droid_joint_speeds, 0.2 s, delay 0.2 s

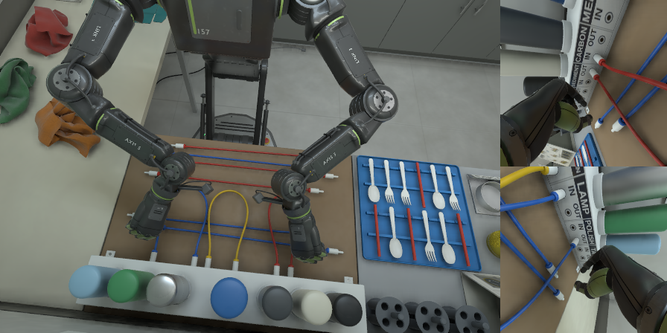R joints 80 17 -99 80 31 -91 53, 599 -154 70, 4 -64 -76, 100 6 1, 9, tips 16 30 125, 15 65 125, 6 43 74, -10 41 66, -22 39 60. L joints 67 39 -79 86 21 -79 35, 614 310 64, 6 63 -78, -100 10 0, 10, tips 15 -30 124, 15 -65 126, 6 -44 74, -10 -40 66, -22 -39 59. Torso joints 458. Base. Camera 720 124 810, -40 -1 -92, -10 99 3

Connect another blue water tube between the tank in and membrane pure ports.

[-0.02, -0.03, -0.11, -0.07, 0.04, 0.08, 0.12, 0.91, 0.000, 0.000, 0.000, 0.000, 0.000, 0.000, 0.000, 0.000, 0.000, 0.000, 0.000, 0.000, 0.000, 0.000, 0.000, -0.09, 0.14, 0.00, -0.03, -0.03, 0.19, -0.01, 0.90, 0.000, 0.000, 0.000, 0.000, 0.000, 0.000, 0.000, 0.000, 0.000, 0.000, 0.000, 0.000, 0.000, 0.000, 0.000, -0.001, 0.000, 0.000, 0.00]
